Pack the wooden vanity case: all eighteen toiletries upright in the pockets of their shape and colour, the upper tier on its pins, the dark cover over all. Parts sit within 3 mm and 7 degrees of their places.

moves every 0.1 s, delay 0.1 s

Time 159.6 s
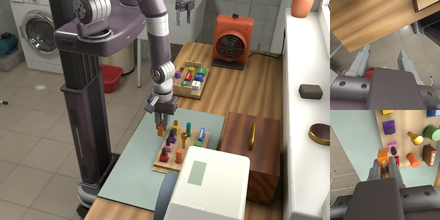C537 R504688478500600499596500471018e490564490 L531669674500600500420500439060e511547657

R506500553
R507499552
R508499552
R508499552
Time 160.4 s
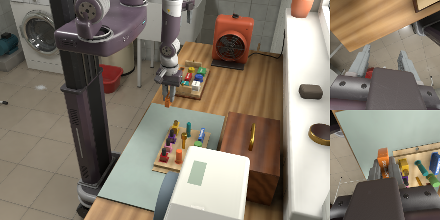C537 R510689523500600499596500471018e503562525 L531669674500600500420500439060e511547657

R509499552
R509499553
R509498553
R509498554
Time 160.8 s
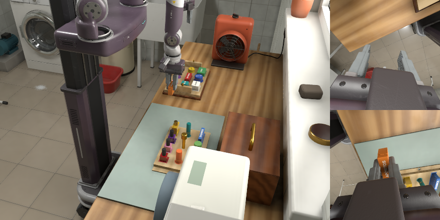C537 R514689546500600499596500472018e506562545 L531669674500600500420500439060e511547657

R510499554
R510499554
R510498554500499500500
R510498554
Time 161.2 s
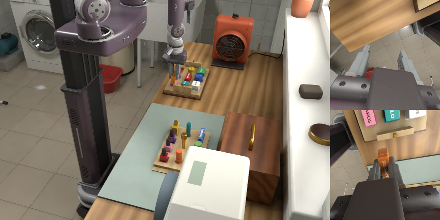C537 R517689568499600500596501472018e506563563 L531669674500600500420500439060e511547657

R507500553
R506502552
R506504549
R505506544
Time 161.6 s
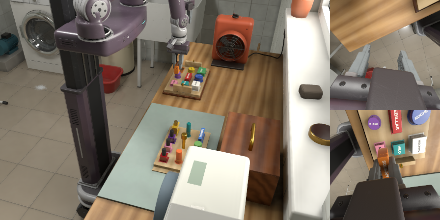C537 R522689591500600499596500473018e500568576 L531669674500600500420500439060e511547657

R503510532
R502512520
R500508509
L499499499
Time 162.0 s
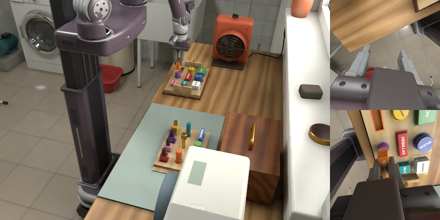C537 R524693605500600499596500473018e498576583 L531669674500600500420500439060e511547657

R499500499501500500500
hold
hold
hold
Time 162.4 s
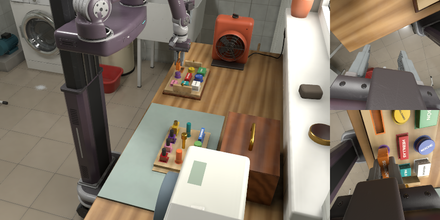C537 R524694606500600500596500473018e498576583 L531669674500600500420500439060e511547657

hold
hold
R499499498
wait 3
B500504500
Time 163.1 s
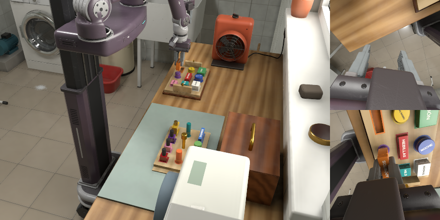C537 R524694605500600500596500473018e498576583 L531669674500600500420500439060e511547657

B499515500
B498528500
B497537500
B497538500
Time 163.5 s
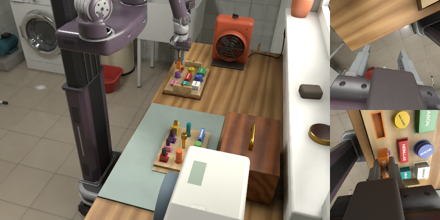C537 R525694610500600501596500473018e499577589 L532668679500600500420500439060e512547663

B498531500
B499518500
hold
hold
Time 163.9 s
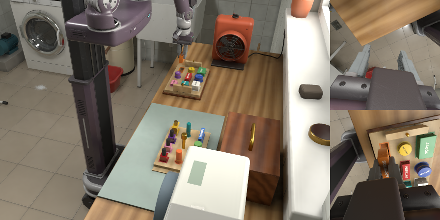C537 R529694626500600499596500473018e502576601 L536670695500600499421499439060e515547675

hold
hold
hold
hold
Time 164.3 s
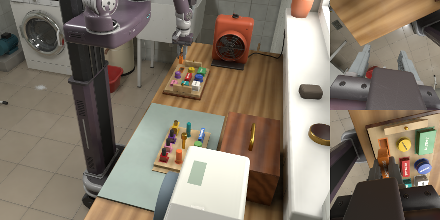C537 R528694623500600501596500473018e502576601 L535669692500600500420500439060e515547675

hold
hold
hold
R499501499
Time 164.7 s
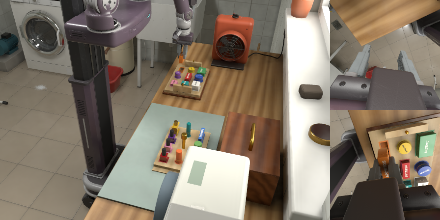C537 R529694624500600500596500473018e502576601 L536669693500600500420500439060e515547675

R499509500
R498517499
R498521497
R499519497
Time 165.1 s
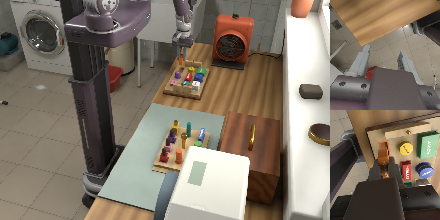C537 R528698624500600500596500473018e503580602 L536669693500600500420500439060e515547675

R499511497
hold
hold
R498499500
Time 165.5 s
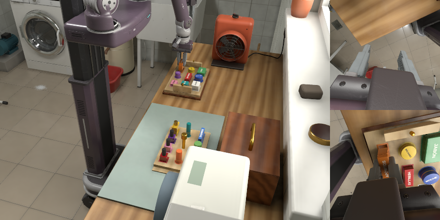C537 R528703623500600500596500473018e504585602 L536669693500600500420500439060e515547675

hold
hold
R499502499
R499506500500499500500
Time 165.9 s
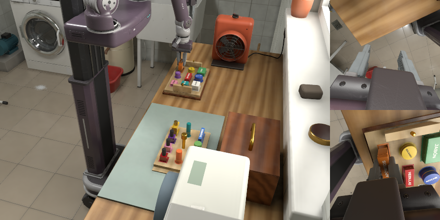C537 R528703623500600500596500473018e504585602 L536669693500600500420500439060e515547675

R499509500
R499510500
R499510499
R499509499
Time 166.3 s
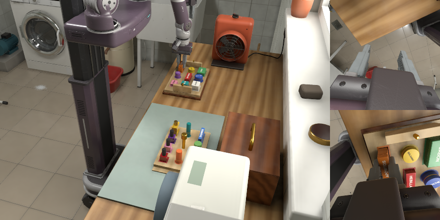C537 R528707624500600500596500473018e504588603 L536669693500600500420500439060e515547675

hold
hold
hold
hold
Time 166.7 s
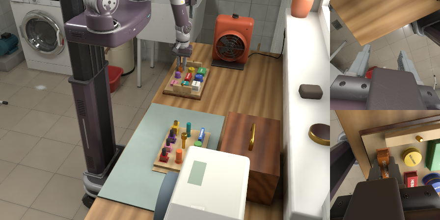C537 R528710623500600500596500473018e504591603 L536669693500600500420500439060e515547675

R499499499500500500510
hold
hold
hold
R499494500
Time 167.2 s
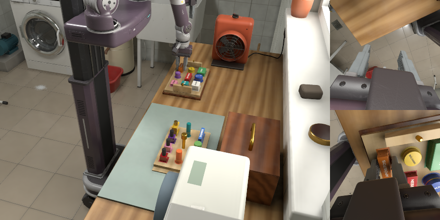C537 R528710623500600500596500473028e504591603 L536669693500600500420500439060e515547675

R499485500
R499477491500503500500
R499473476500508500500
R498477462500512500500
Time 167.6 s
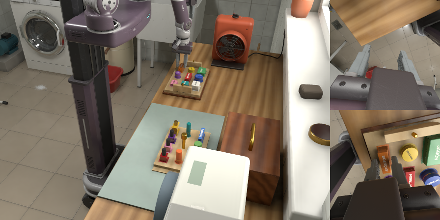C537 R528704622500600500596500472028e504585602 L536669693500600500420500439060e515547675

R498485453499515500500
R498491447499516500512
R498494446499516500500
R498496446499516500500
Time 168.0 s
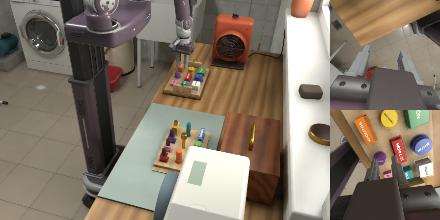C537 R528697603500600500588500453034e509574592 L536669693500600500420500439060e515547675

R498497446500516501500
R498497445500517501500
R498497446499516500500
R497497446500516500500
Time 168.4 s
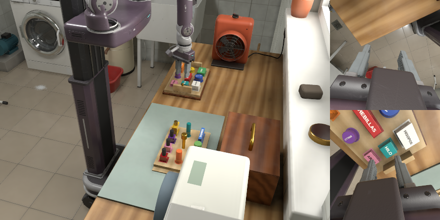C537 R527696581500600500574501433040e515570576 L536669693500600500420500439060e515547675

R496498446500516500500
R496498446500516500500
R497498446500516500500
R498497446500517500500
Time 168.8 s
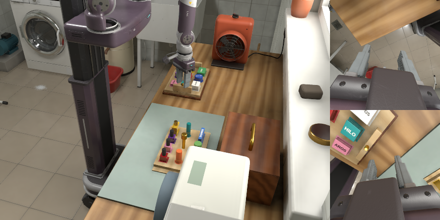C537 R526695558500600500556500417040e519568557 L536669693500600500420500439060e515547675

R498497446500517500500
R497497447500516500500
R498497446500516500500
R499497446500516500500
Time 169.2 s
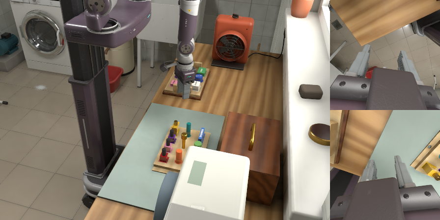C537 R525694534500600500535500406040e518567536 L536669693500600500420500439060e515547676

R499497446500516500500
R499497445500516499500
R499497445500517499500
R498497445499517500500
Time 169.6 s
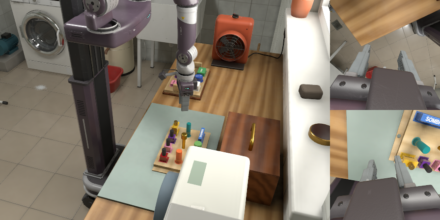C537 R525692512500600501512501401040e513567518 L536669693500600500420500439060e515547676

R498498445499516500500
R498498447499515500500
R498497451499515500500
R498498458499513500500
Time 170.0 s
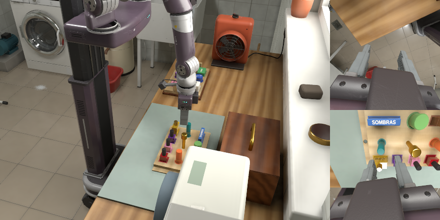C537 R524691489500600501488501401040e505569503 L536669693500600500420500439060e515547676

R499498468499509500500
R499499480500506500500
hold
hold
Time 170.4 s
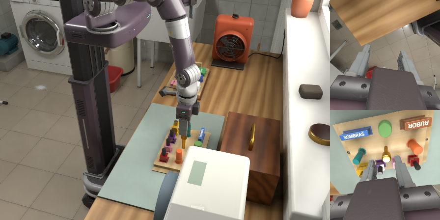C537 R523691475500600501473501404040e501572496 L536669693500600500420500439060e515547676

R499499500
hold
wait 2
R499500501
hold
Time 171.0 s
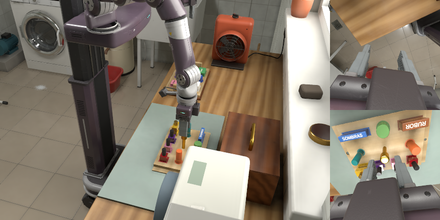C537 R523691474500600500473500404040e501572496 L536669693500600500420500439060e515547676

hold
hold
R499508500
R499517500
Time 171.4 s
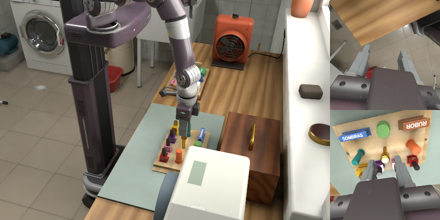C537 R523691474500600500473500404040e501572496 L536669693500600500420500439060e515547676

R499520500
R499517500
R499510500
hold
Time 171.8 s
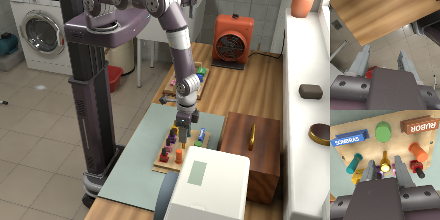C537 R523699474499600501473501404040e502579495 L536669693500600500420500439060e515547676

hold
R499499501499500500460
R499499500
R499499500
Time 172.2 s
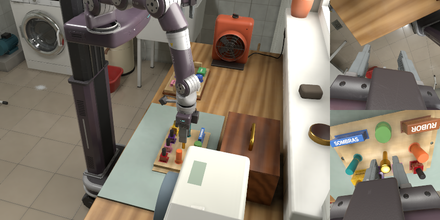C537 R523700474500600500473500404021e503580495 L536669693500600500420500439060e515547676

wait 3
R499494500
R499487500
R499479500
R499471500
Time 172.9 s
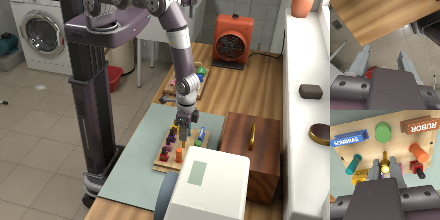C537 R523698474500600500473500404021e502578496 L536669692500600500420500439060e515547676

R499464500
R500460501
R500457503
R500457507
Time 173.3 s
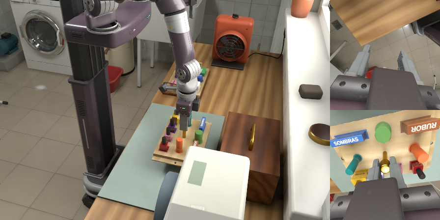C537 R523684475500600500473500404021e500566498 L536669693500600500420500439060e515547676

R500462518500499500500
R499470527501498500500
R499479528501493500500
R499486525500488500500
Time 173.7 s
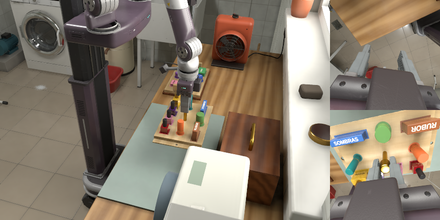C537 R523669481500600500474500403021e497552505 L536669692500600500420500439060e515547676

R499491523500485500500
R499493521500485500500
R499494520500486500500
R499494520500486500500
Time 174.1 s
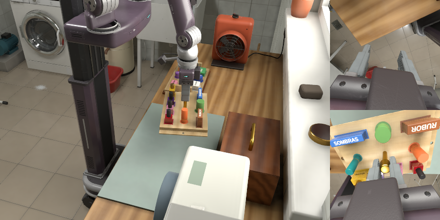C537 R523665492500600500494500400021e497547512 L536669693500600500420500439060e515547676

R498495520500485500500
R499496520500485500500
R499497521501486501500
R499496520501486501500
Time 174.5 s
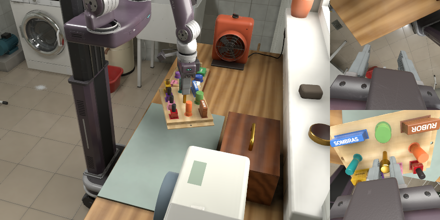C537 R524664500500600499517499401021e498545517 L536669693500600500420500439060e515547676

R499497520500486500500
R499497520500486500500
R499497520500485500500
R499498520500485500500
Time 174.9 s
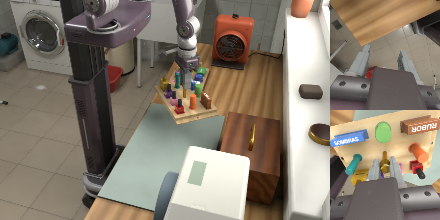C537 R524664509500600500538500408021e499543523 L536669693500600500420500439060e515547676

R499499520500486500500
R499499520500486500500
R499498520500486500500
R499498520500486500500
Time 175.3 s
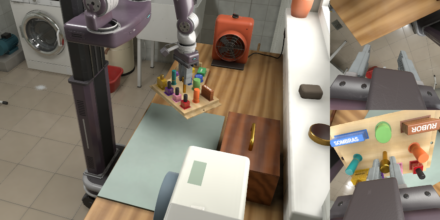C537 R524664518500600499558499419021e500543528 L536669693500600500420500439060e515547676

R499499520500485500500
R500500520501485500500
R500499519501486500500
R500499519500486500500
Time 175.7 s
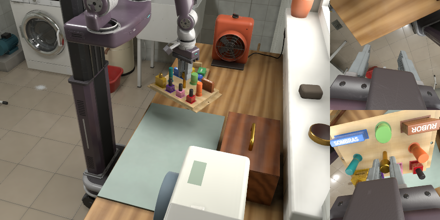C537 R525665527500600500575500434021e502543534 L536669693500600500420500439060e515547676

R500499519500486500500
R500499520500486500500
R500499520500486500500
R500499519500485500500
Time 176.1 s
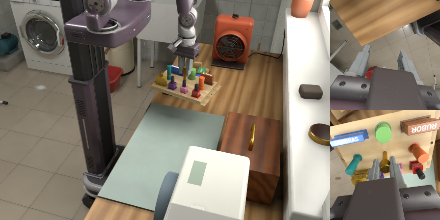C537 R526666536500600500588500452021e503543540 L536669693500600500420500439060e515547676

R500500519500485500500
R500500519500486500500
R500499519500486500500
R501499519500486500500
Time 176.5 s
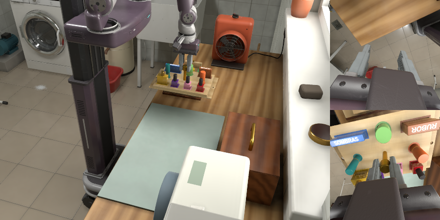C537 R526667545500600500596500473021e504544547 L536669693500600500420500439060e515547676

R501499520500486500500
R501499520500485500500
R501499519500485500500
R501499519500486500500
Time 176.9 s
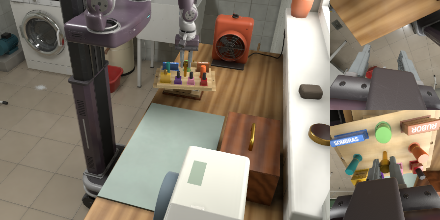C537 R528667554500600499600500495021e505544553 L536669693500600500420500439060e515547676

R501499519501486499500
R501499519501486499500
R501499519500486500500
R501499519500485500500
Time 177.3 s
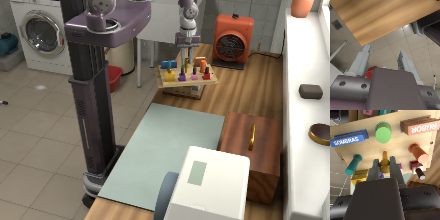C537 R529668563500600500598500517021e505546559 L536669693500600500420500439060e515547675

R502499519500485500500
R502499519500486500500
R502499519500486499500
R501499519500486499500
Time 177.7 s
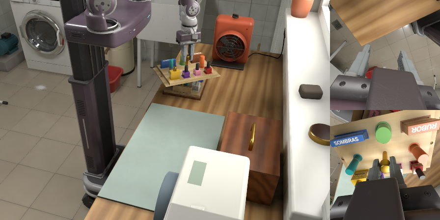C537 R530669571499600500592501539021e505547565 L536669693500600500420500439060e515547675

R502499519500486500500
R502500519501486500500
R502500519501485499500
R502500519500485499500
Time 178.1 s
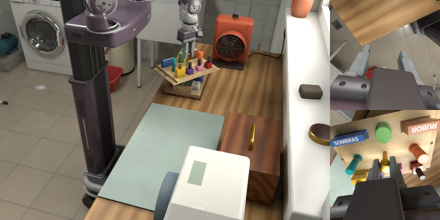C537 R532670580499600500581501559021e505549571 L536669693500600500420500439060e515547675

R502501519500486500500
R502502519500486500500
R502502519500486499500
R502502518500486499500
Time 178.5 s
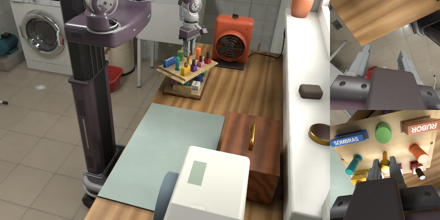C537 R533671589500600500566501575021e505552576 L536669693500600500420500439060e515547675

R502503518501486500500
R502505517501486500500
R502507515500486499500
R501508513500487499500
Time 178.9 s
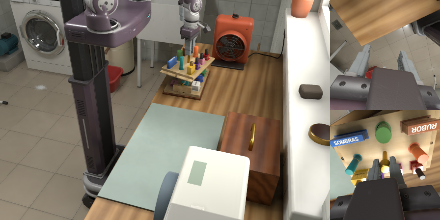C537 R535674597499600500547500588021e505556581 L536669693500600500420500439060e515547675

R500509510500489500500
R500508506500491500500
R499506502501493499500
R499503501501495499500
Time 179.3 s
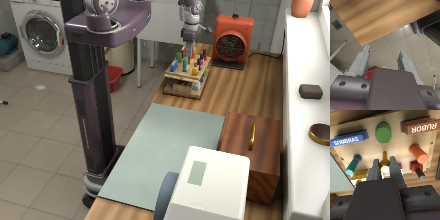C537 R536679602499600499531501595021e506561585 L536669693500600500420500439060e515547675

R498500499
hold
hold
hold
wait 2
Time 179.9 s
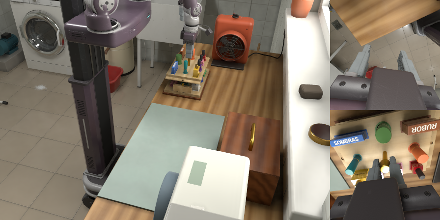C537 R536681602500600500527500596021e507562585 L536669693500600500420500439060e515547675

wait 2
R499502499
R499506499
R499509499
R499509499
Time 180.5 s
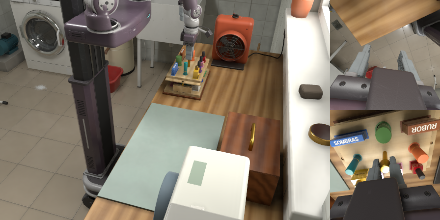C537 R536683602500600500527500596021e507564586 L536669693500600500420500439060e515547675

R498508499
R498505499
R498502499
hold
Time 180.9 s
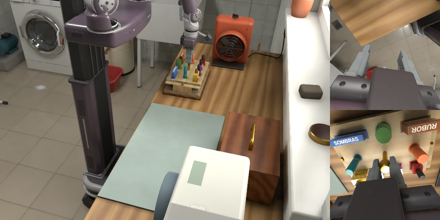C537 R536687602500600500527500596021e509568586 L536669693500600500420500439060e515547675

hold
R499499499500500500515
hold
hold
